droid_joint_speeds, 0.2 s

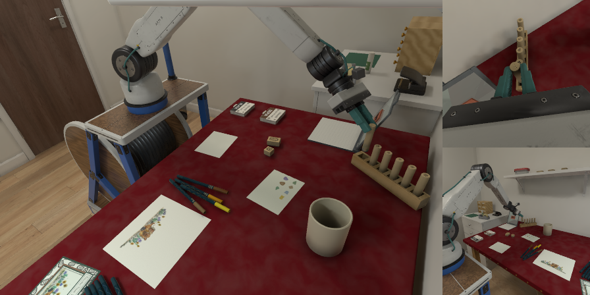R joints -15 46 87 -87 28 -69, 1055 73 139, 72 -30 -62, -39 -92 0, 17. Camera 1100 -661 569, -50 63 -59, 82 56 -9

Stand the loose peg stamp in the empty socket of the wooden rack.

[0.00, 0.12, -0.01, -0.20, 0.00, 0.23, 1.00]
